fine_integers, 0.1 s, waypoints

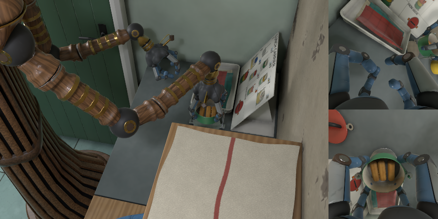R 723 -167 918, 0 0 -100, -26 97 0, 110, tips 0 -64 178, 66 0 178, 0 65 178, -64 0 178. L 651 115 906, 52 -42 -74, 53 -52 67, 28, tips 0 20 172, 34 0 132, 0 -27 179, -34 0 132. Base. Camera 323 -1169 2155, 13 65 -75, 96 -27 -6
72320,-16653,91790,4056,-31107,-6,10969,0,-6444,17833,6562,-35,17837,-20,6485,17838,-6373,-27,17818,65129,11465,90589,22523,9735,4419,2759,0,2014,17150,3427,-7,13183,-2,-2705,17916,-3418,-2,13177,0,0,0

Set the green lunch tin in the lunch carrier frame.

72362,-16629,89773,4195,-31129,-7,9473,0,-4794,17500,3756,100,17235,100,3791,17243,-3752,-16,17189,65181,11442,90555,22529,9734,4424,2665,0,1997,17248,3438,-6,13175,19,-2701,17969,-3460,-3,13246,-9,-8,5
